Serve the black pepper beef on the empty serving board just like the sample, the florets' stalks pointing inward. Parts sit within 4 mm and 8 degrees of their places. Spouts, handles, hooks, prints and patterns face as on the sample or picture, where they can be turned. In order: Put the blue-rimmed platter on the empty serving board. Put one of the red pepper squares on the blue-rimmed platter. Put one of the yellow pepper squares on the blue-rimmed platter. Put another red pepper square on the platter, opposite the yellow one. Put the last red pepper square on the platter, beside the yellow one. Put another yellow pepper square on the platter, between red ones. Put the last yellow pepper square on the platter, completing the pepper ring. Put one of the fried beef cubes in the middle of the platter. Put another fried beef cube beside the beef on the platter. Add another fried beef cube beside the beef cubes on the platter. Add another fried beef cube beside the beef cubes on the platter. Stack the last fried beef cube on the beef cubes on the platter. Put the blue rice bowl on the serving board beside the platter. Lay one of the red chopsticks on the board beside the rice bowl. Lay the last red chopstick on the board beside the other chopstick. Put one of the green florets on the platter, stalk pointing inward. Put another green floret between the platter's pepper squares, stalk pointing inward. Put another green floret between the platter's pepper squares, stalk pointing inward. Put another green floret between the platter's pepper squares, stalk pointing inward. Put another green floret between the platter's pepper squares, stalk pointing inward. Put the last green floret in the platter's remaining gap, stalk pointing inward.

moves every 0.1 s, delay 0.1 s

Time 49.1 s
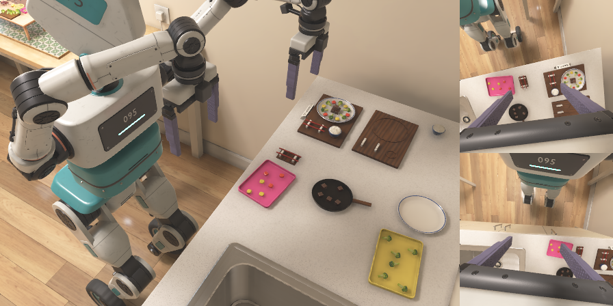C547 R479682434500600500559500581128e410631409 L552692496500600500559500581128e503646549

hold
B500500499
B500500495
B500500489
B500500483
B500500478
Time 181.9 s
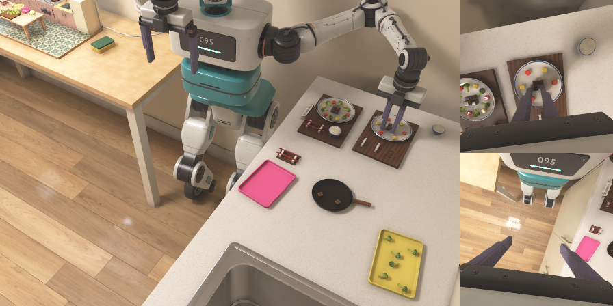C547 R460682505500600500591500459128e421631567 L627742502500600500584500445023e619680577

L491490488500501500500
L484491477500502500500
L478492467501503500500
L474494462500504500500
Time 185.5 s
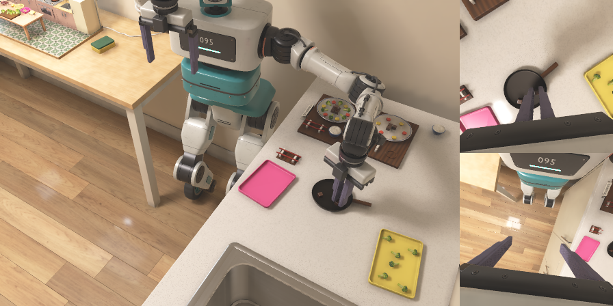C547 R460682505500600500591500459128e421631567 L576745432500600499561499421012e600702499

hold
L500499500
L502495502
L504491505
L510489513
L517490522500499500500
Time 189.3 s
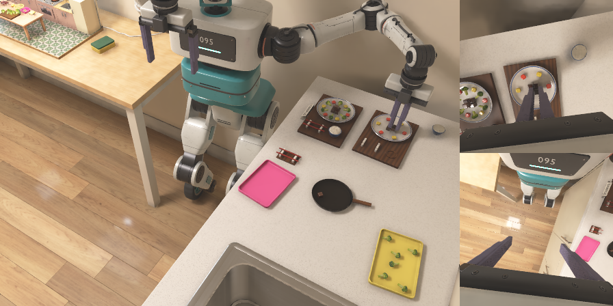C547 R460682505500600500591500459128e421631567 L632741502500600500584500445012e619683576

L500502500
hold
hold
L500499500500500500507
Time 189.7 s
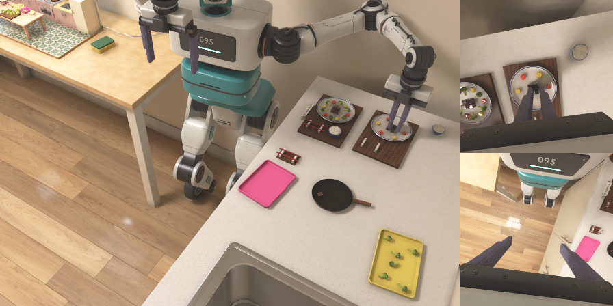C547 R460682505500600500591500459128e421631567 L632741502500600500584500445017e619683576

L499495499
L496491496
L487491487500502501500
L478492477499505501500
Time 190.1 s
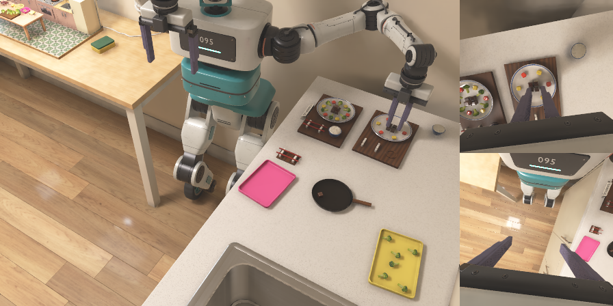C547 R460682505500600500591500459128e421631567 L630738500500600500583500444024e620682574

L471494470498507501500
L466495466498508501500e507506470
L464496463498510502500
L464497462497512503500
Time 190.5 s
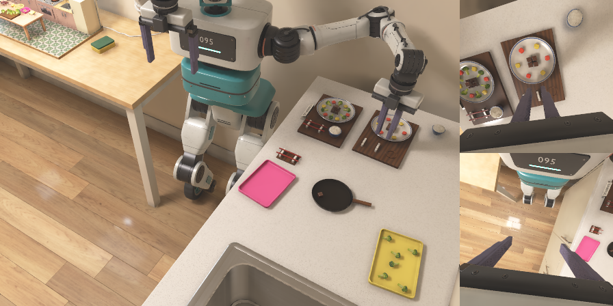C547 R460682505500600500591500459128e421630567 L615736485498600497575500434024e623684560

L464498463497514503500
L464498463497514503500
L464498463497514504500
L463499463497515504500
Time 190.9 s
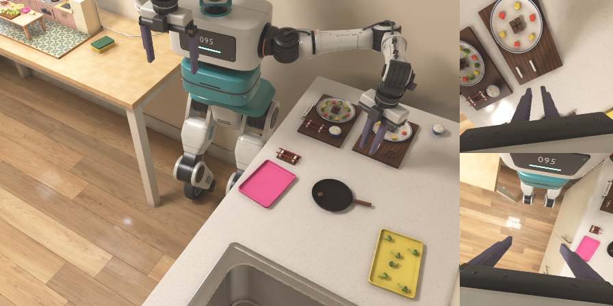C547 R460682505500600500591500459128e421630567 L599735469492600494559501420024e622687543

L463500463497515503500
L463500463497514503500
L464500463498512504500
L464501464498511503500
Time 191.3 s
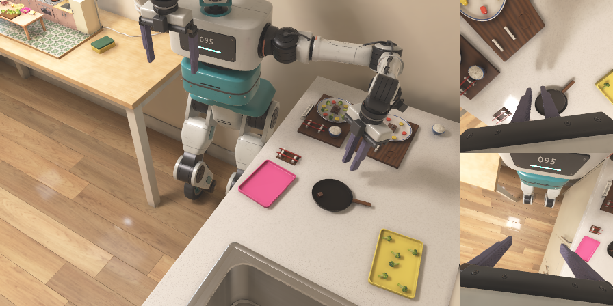C547 R460682505500600500591500459128e421630567 L582735453485599494541501409024e617694523

L466502467498510502500
L470504471498508502500
L475507478499505502500
L481510486499503501500
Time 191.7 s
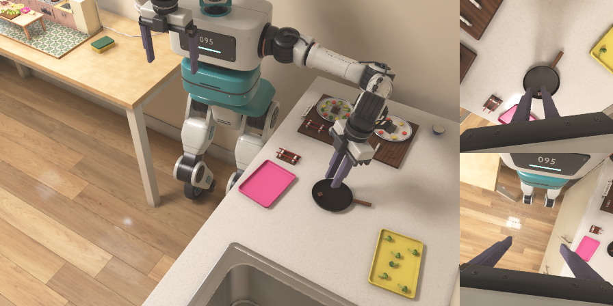C547 R459682505500600500591500459128e421630567 L568737440481598495529501404024e608700508

L488511493
L492510498
L496506499
hold
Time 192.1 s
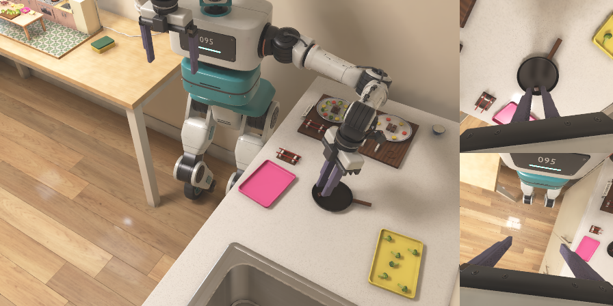C547 R460682505500600500591500459128e421630567 L564741438481598494528500404024e607701506

hold
hold
L498496500500500500540
L496492499500500500540
L493485497500500500540
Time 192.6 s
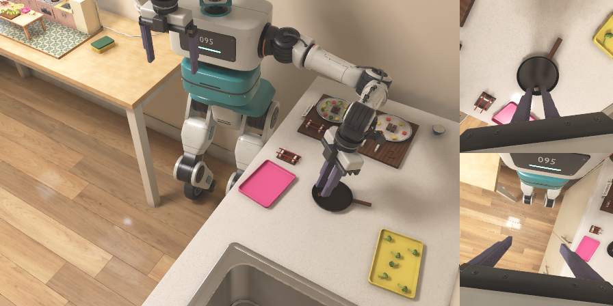C547 R460682505500600500591500459128e421630567 L564740438481598494528500404024e606701505

L491481497500500500540
L491481497500500500540
L492482498500500500540
L493486498500500500526
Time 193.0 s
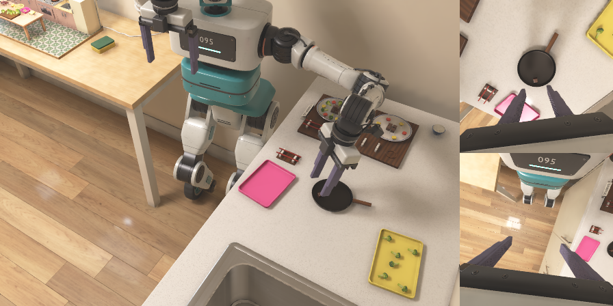C547 R459682505500600500591500459128e421630567 L560732437481598494528500404064e602701500

L495491498
L498496499
hold
hold
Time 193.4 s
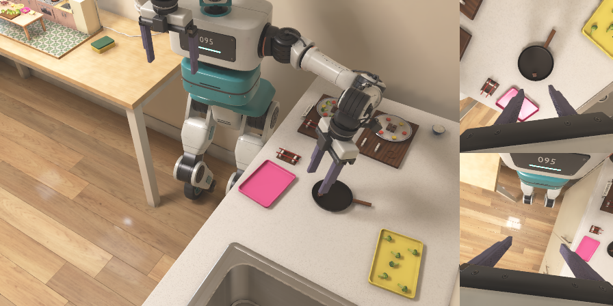C547 R460682505500600500591500459128e421630567 L559728437481598494528500404085e600700499

hold
hold
hold
L505503502500500500460
L510507503500500500460
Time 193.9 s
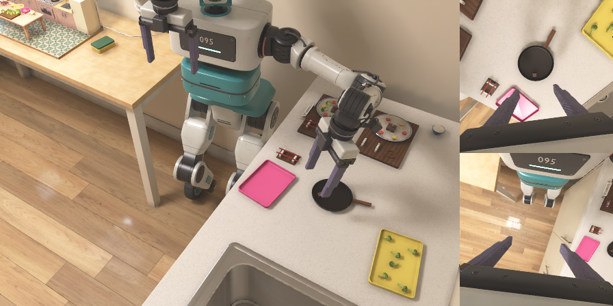C547 R459682505500600500591500459128e421630567 L559729437481598494528500404090e601700499

L518511504500500500460
L522515506
L515519504
L503521502501500500460
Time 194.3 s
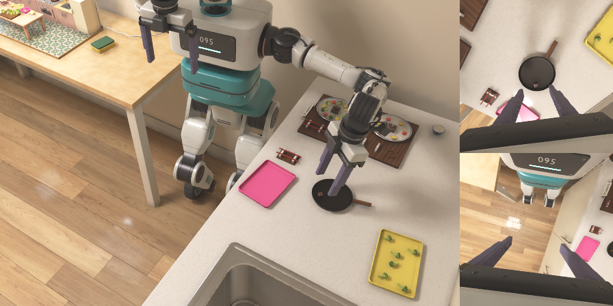C547 R460682505500600500591500459128e421630567 L567735439481598494528500404050e606701506

L496518500501500500474
L495512499
L497505499
L498501500
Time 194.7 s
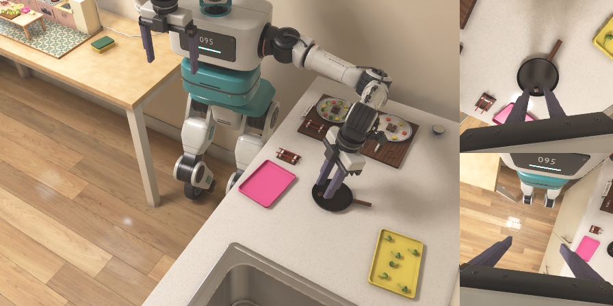C547 R460682505500600500591500459128e421630567 L565741439481598495528500404024e607702506

hold
L500500500
hold
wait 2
L503496501500498500500
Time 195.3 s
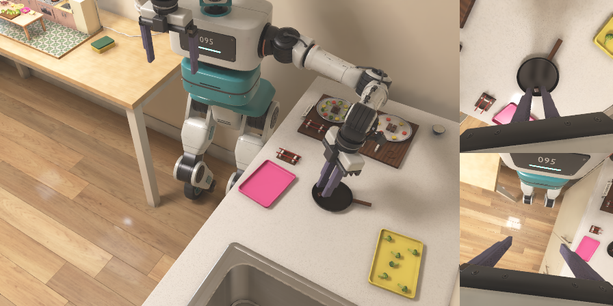C547 R460682505500600500591500459128e421630567 L565741439481598495528500404024e607702506

L505492501500496500500
L504494500500496500500
L501499499500497500500
L498504498
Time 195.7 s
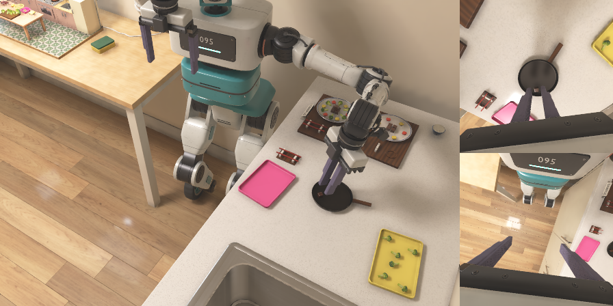C547 R460682505500600500591500459128e421630567 L566739439481598494533500406024e607701507

L496507499
L497506500
L499502500
hold
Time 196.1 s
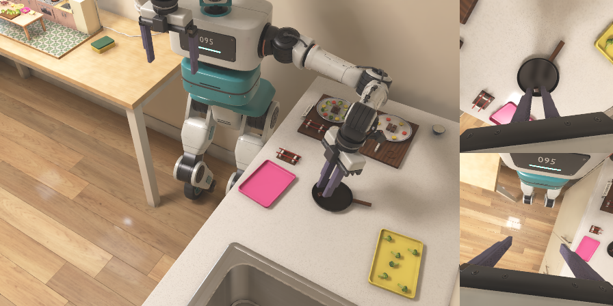C547 R460682505500600500591500459128e421630567 L565741438481598494533500406024e607702507

hold
L499504500499503500497
L498508500499506500500
L499510500500505500500
L499509500
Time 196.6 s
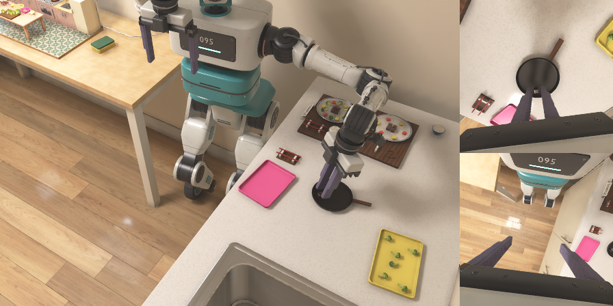C547 R460682505500600500591500459128e421630567 L565744438481598494528500404021e608702507

L499507500500501500497
L500504500
L500502500
hold
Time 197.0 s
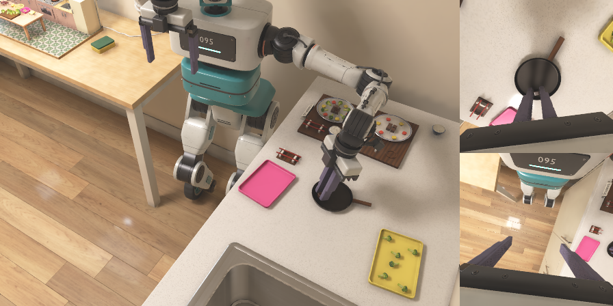C547 R460682505500600500591500459128e421630567 L565746438481598494527500404018e608702507

hold
L500500500500499500497
L500500500500499500496
L500500500500500500500
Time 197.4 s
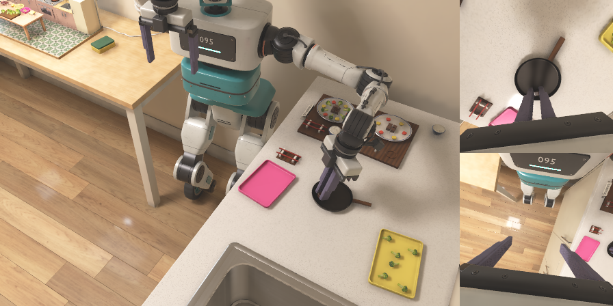C547 R460682505500600500591500459128e421630567 L565746438481598494528500404014e608702507

L500500500500501500497
hold
hold
L500499500
L502495502
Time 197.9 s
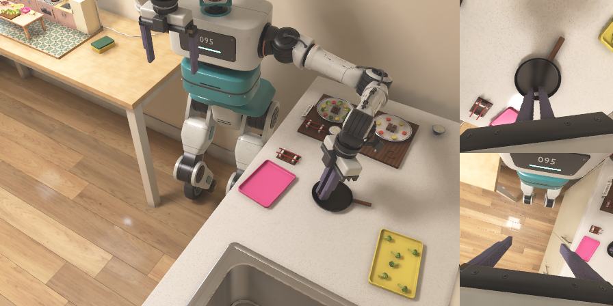C547 R460682505500600500591500459128e421630567 L565746438481598494527500404012e608702507

L505490505
L513489513500501500500
L521490521500504500500
L526491526500506500500
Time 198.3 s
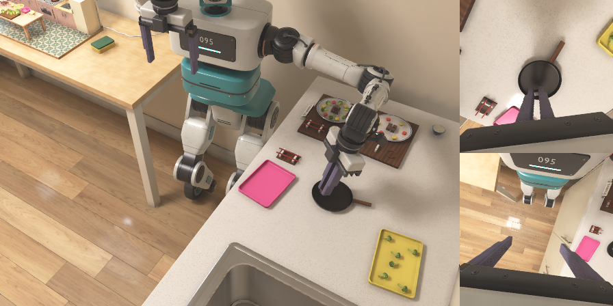C547 R459682505500600500591500459128e421630567 L569742442481598495525500403012e612699513

L527491527500507500500
L527493528501509500500e515486529
L527494528501511500500e512490528
L528494528500512500500
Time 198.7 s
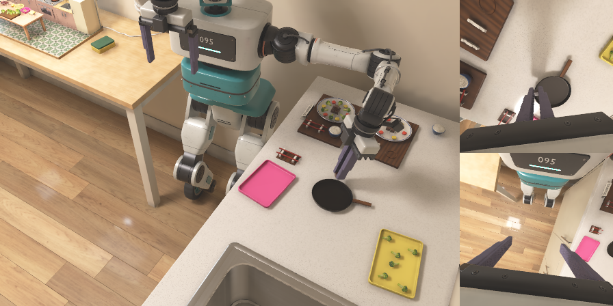C547 R459682505500600500591500459128e421631567 L581739454480598497513500401012e618693526

L528494528500513500500
L528494528501514500500
L528495528501514500500
L528496528500514500500
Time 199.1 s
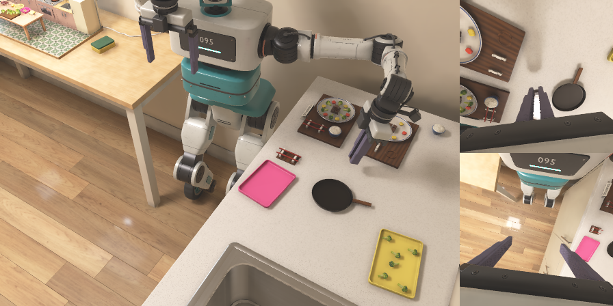C547 R460682505500600500591500459128e421631567 L594736467480598501493499400012e622688539

L528495528500515499500
L528495528501515499500
L528496527501514500500e499485523
L528497528500513500500e497478525
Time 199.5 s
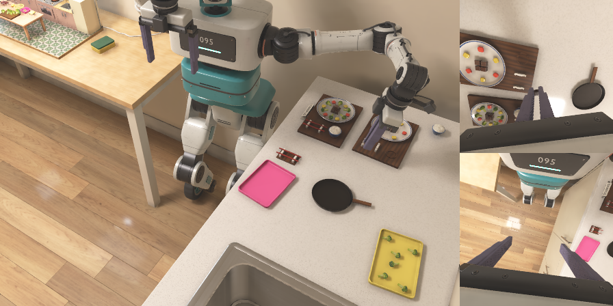C547 R460682505500600500591500459128e421631567 L606734479481598505471500404012e623684550

L528496528500512500500e495477525
L528497528500511500500e494479523
L528498528500510500500e495486520
L528498528500509500500e494486519
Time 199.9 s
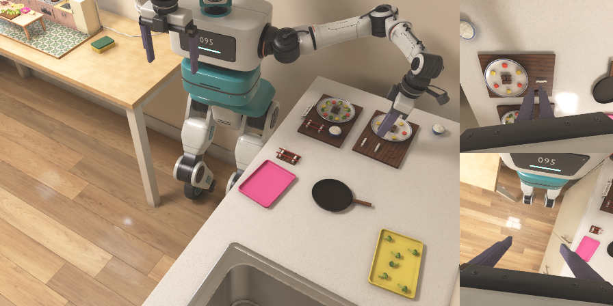C547 R460682505500600500591500459128e421631567 L619733491482598509454499411012e620675560

L527499527500507499500e494488518
L523502524501505499500
L519506519
L511509510500501500500
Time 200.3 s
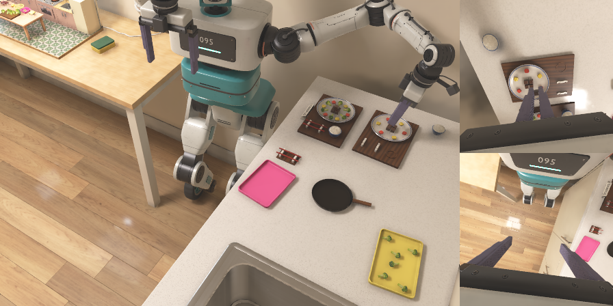C547 R459682505500600500591500459128e421631567 L630733502483598511446500416012e619673567

L504511503
L500507500
hold
hold
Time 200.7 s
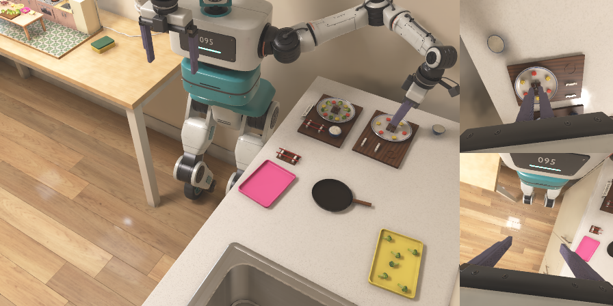C547 R460682505500600500591500459128e421631567 L632737504483598510446500416012e619674568

L500500500
L500501500
L500504500
L501507499
L501508499
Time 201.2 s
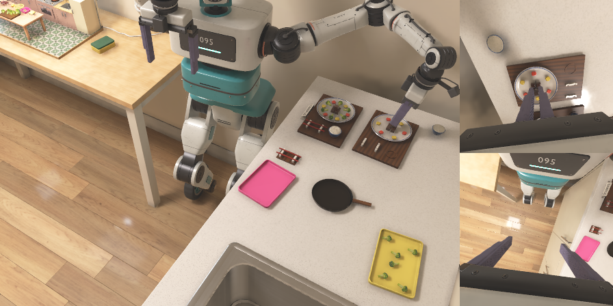C547 R459682505500600500591500459128e421631567 L632738504483598511446500416012e619674568

L500507500
L500505500
L500503500500500500504
hold
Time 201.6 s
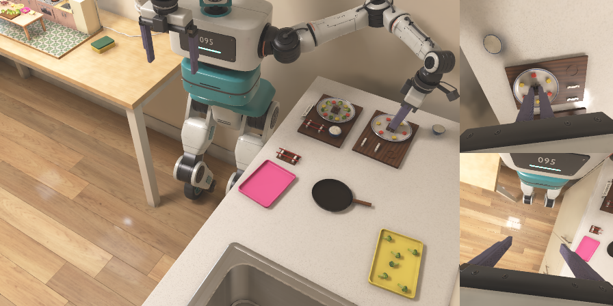C547 R460682505500600500591500459128e421631567 L632740504483598511446500416012e619675568

hold
hold
hold
hold
L500495501
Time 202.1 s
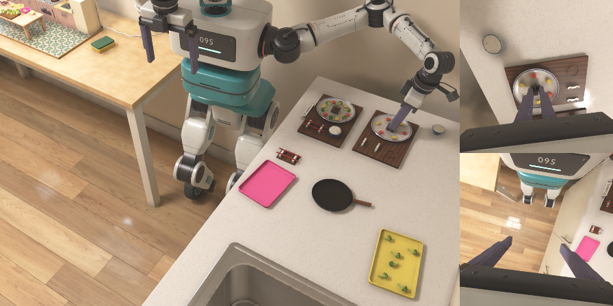C547 R460682505500600500591500459128e421631567 L632741504483598511446500416016e619675568

L502489500500500499537
L513486499500499499500
L525486499499497498500
L537488498498495496500
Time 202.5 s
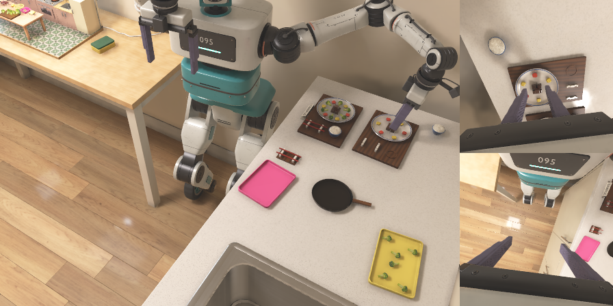C547 R459682505500600500591500459128e421631567 L636736504484598510447500415053e619674566

L545490498497494494500
L548494498496493493500
L549496498496492493500
L546498498497492493500
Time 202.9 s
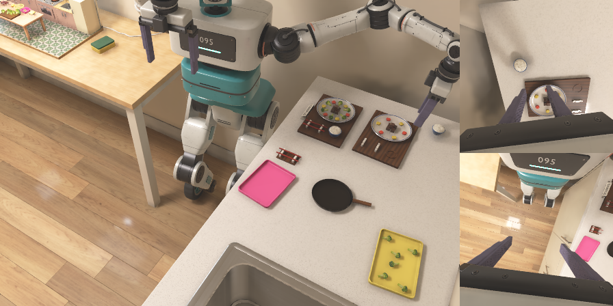C547 R459682505500600500591500459128e421631567 L655732503492600504455500410053e620674561

L540502499498493493500
L527508500499496495500e500501493
L515513501499498496500
L506514502
